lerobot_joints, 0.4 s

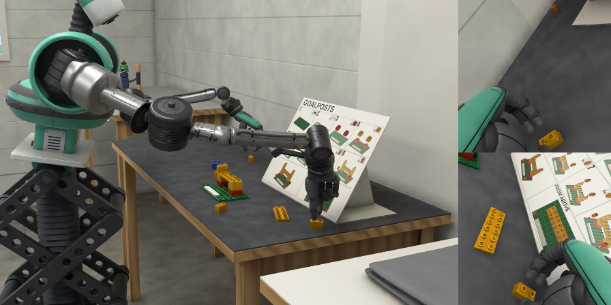R joints 72 39 -56 42 100 -73 -76, 633 -327 45, 0 0 -100, 40 91 0, 23, tips 15 28 124, 24 66 126, 6 66 125, -10 40 66, -21 39 60. L joints 38 46 -18 82 54 -65 -9, 605 369 54, -2 1 -100, -97 25 2, 22, tips 15 -28 124, 24 -65 125, 6 -65 126, -10 -41 66, -22 -39 59. Torso joints 207. Base. Camera 227 -1587 499, 15 96 -23, 99 -15 0
{"right_j1.pos": 72.2, "right_j2.pos": 39.4, "right_j3.pos": -56.1, "right_j4.pos": 42.0, "right_j5.pos": 100.4, "right_j6.pos": -72.8, "right_j7.pos": -75.9, "right_grip.pos": 24, "right_thumb_x.pos": 15.0, "right_thumb_y.pos": 27.6, "right_thumb_z.pos": 124.0, "right_index_x.pos": 23.6, "right_index_y.pos": 65.6, "right_index_z.pos": 125.7, "right_middle_x.pos": 5.9, "right_middle_y.pos": 65.5, "right_middle_z.pos": 125.0, "right_ring_x.pos": -9.9, "right_ring_y.pos": 40.0, "right_ring_z.pos": 66.4, "right_little_x.pos": -20.7, "right_little_y.pos": 39.1, "right_little_z.pos": 59.8, "left_j1.pos": 38.2, "left_j2.pos": 45.8, "left_j3.pos": -17.7, "left_j4.pos": 82.4, "left_j5.pos": 54.2, "left_j6.pos": -64.6, "left_j7.pos": -8.6, "left_grip.pos": 23, "left_thumb_x.pos": 15.3, "left_thumb_y.pos": -28.2, "left_thumb_z.pos": 124.1, "left_index_x.pos": 23.7, "left_index_y.pos": -65.5, "left_index_z.pos": 125.2, "left_middle_x.pos": 6.1, "left_middle_y.pos": -65.4, "left_middle_z.pos": 125.5, "left_ring_x.pos": -9.6, "left_ring_y.pos": -40.5, "left_ring_z.pos": 65.7, "left_little_x.pos": -21.6, "left_little_y.pos": -39.3, "left_little_z.pos": 59.5, "t1.pos": 207.2, "forward.pos": 0.0, "left.pos": 0.0, "turn_left.pos": 0.0}

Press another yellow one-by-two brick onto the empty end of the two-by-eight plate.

{"right_j1.pos": 72.3, "right_j2.pos": 39.3, "right_j3.pos": -56.1, "right_j4.pos": 41.9, "right_j5.pos": 100.4, "right_j6.pos": -72.8, "right_j7.pos": -76.0, "right_grip.pos": 24, "right_thumb_x.pos": 15.1, "right_thumb_y.pos": 27.6, "right_thumb_z.pos": 124.0, "right_index_x.pos": 23.4, "right_index_y.pos": 66.0, "right_index_z.pos": 125.0, "right_middle_x.pos": 5.9, "right_middle_y.pos": 65.7, "right_middle_z.pos": 125.0, "right_ring_x.pos": -10.0, "right_ring_y.pos": 40.0, "right_ring_z.pos": 66.6, "right_little_x.pos": -20.7, "right_little_y.pos": 39.2, "right_little_z.pos": 59.5, "left_j1.pos": 38.0, "left_j2.pos": 45.6, "left_j3.pos": -17.9, "left_j4.pos": 81.9, "left_j5.pos": 53.8, "left_j6.pos": -63.9, "left_j7.pos": -8.7, "left_grip.pos": 23, "left_thumb_x.pos": 15.4, "left_thumb_y.pos": -28.6, "left_thumb_z.pos": 124.2, "left_index_x.pos": 23.7, "left_index_y.pos": -65.5, "left_index_z.pos": 125.1, "left_middle_x.pos": 6.1, "left_middle_y.pos": -65.5, "left_middle_z.pos": 125.5, "left_ring_x.pos": -9.7, "left_ring_y.pos": -40.5, "left_ring_z.pos": 65.8, "left_little_x.pos": -21.4, "left_little_y.pos": -38.8, "left_little_z.pos": 59.7, "t1.pos": 207.2, "forward.pos": 0.0, "left.pos": 0.0, "turn_left.pos": 0.0}
